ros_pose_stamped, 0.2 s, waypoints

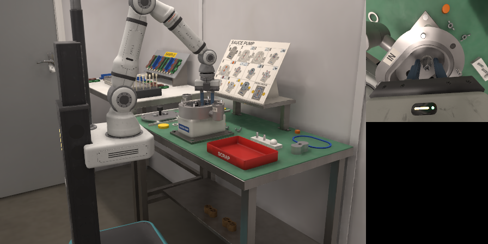R 453 -33 137, 0 0 -100, 85 -53 0, 33. Base. Camera -307 -1525 529, 38 89 -27, 92 -40 -2
pose: {position: {x: 0.4529, y: -0.0327, z: 0.1371}, orientation: {x: -0.874, y: -0.486, z: -0.002, w: 0.000}}
gripper: {position: 0.0328}
base: {forward: 0.0000, left: 0.0000, turn_left: 0.000}

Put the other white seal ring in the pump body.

pose: {position: {x: 0.4526, y: -0.0321, z: 0.1399}, orientation: {x: -0.874, y: -0.486, z: -0.001, w: 0.001}}
gripper: {position: 0.0390}
base: {forward: 0.0002, left: 0.0000, turn_left: 0.000}
